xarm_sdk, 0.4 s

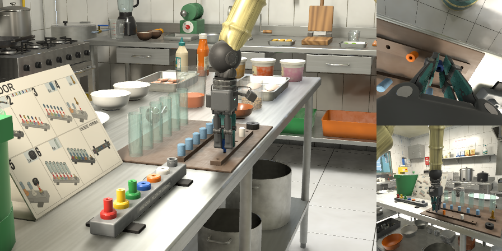R 594 -317 934, -1 0 -100, 40 92 0, 13. Base. Camera 803 1325 1388, -6 -97 -24, -100 7 -1
arm.set_servo_cartesian([593.6, -316.7, 933.8, -179.7, -0.3, 156.7])
arm.set_gripper_position(101)
base.move(0.0, 0.0, 0.0)

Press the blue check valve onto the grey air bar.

arm.set_servo_cartesian([621.3, -277.4, 988.4, -179.7, -0.3, 156.7])
arm.set_gripper_position(4)
base.move(0.1, 0.0, 0.0)
